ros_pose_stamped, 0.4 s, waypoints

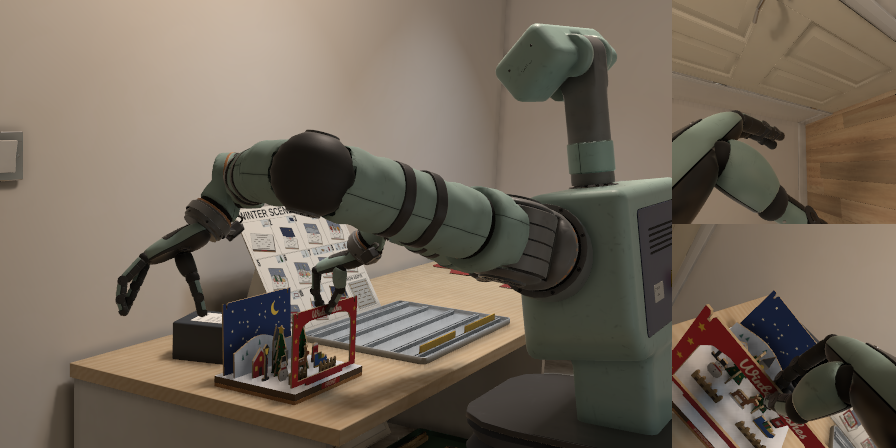R 523 -41 148, 10 -1 -100, 99 10 10, 0, tips 14 34 104, 17 45 105, 4 44 105. L 478 432 232, -23 29 -93, -73 -68 -3, 81, tips 13 10 103, 18 -89 104, 3 -90 105. Base. Camera -344 1350 508, 52 -85 -13, -85 -53 4
right_pose: {position: {x: 0.5232, y: -0.0405, z: 0.1478}, orientation: {x: 0.668, y: 0.742, z: 0.031, w: 0.038}}
right_gripper: {position: 0.0000}
right_thumb: {thumb_x: 0.0137, thumb_y: 0.0336, thumb_z: 0.1041}
right_index: {index_x: 0.0172, index_y: 0.0447, index_z: 0.1051}
right_middle: {middle_x: 0.0041, middle_y: 0.0438, middle_z: 0.1054}
left_pose: {position: {x: 0.4780, y: 0.4319, z: 0.2320}, orientation: {x: -0.902, y: 0.389, z: 0.167, w: 0.089}}
left_gripper: {position: 0.0806}
left_thumb: {thumb_x: 0.0129, thumb_y: 0.0104, thumb_z: 0.1031}
left_index: {index_x: 0.0182, index_y: -0.0891, index_z: 0.1043}
left_middle: {middle_x: 0.0034, middle_y: -0.0896, middle_z: 0.1055}
base: {forward: 0.0000, left: 0.0000, turn_left: 0.000}

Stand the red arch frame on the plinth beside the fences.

right_pose: {position: {x: 0.5224, y: -0.0411, z: 0.1425}, orientation: {x: 0.669, y: 0.742, z: 0.028, w: 0.033}}
right_thumb: {thumb_x: 0.0137, thumb_y: 0.0347, thumb_z: 0.1041}
right_index: {index_x: 0.0172, index_y: 0.0437, index_z: 0.1051}
right_middle: {middle_x: 0.0041, middle_y: 0.0428, middle_z: 0.1054}
left_pose: {position: {x: 0.4780, y: 0.4311, z: 0.2324}, orientation: {x: -0.902, y: 0.389, z: 0.167, w: 0.090}}
left_thumb: {thumb_x: 0.0129, thumb_y: 0.0107, thumb_z: 0.1031}
left_index: {index_x: 0.0182, index_y: -0.0893, index_z: 0.1043}
left_middle: {middle_x: 0.0034, middle_y: -0.0898, middle_z: 0.1054}
base: {forward: -0.0005, left: 0.0006, turn_left: 0.000}
